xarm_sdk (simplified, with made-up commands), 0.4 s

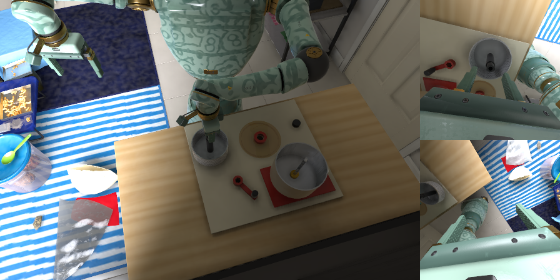R 405 -354 374, 0 0 -100, 0 -100 0, 110. L 465 21 168, 0 -1 -100, -95 -32 0, 56. Base. Camera 888 82 940, -45 -6 -89, -8 100 -3
right.set_servo_cartesian([405.2, -354.0, 374.2, 180.0, 0.1, 0.0])
right.set_gripper_position(850)
left.set_servo_cartesian([464.8, 20.8, 168.2, 179.8, -0.3, -71.2])
left.set_gripper_position(431)
base.move(0.0, 0.0, 0.0)

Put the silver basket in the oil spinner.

right.set_servo_cartesian([405.0, -353.7, 374.4, 180.0, 0.0, 0.0])
left.set_servo_cartesian([465.3, 16.3, 166.2, 179.8, -0.5, -71.1])
base.move(-0.1, 0.0, 0.0)
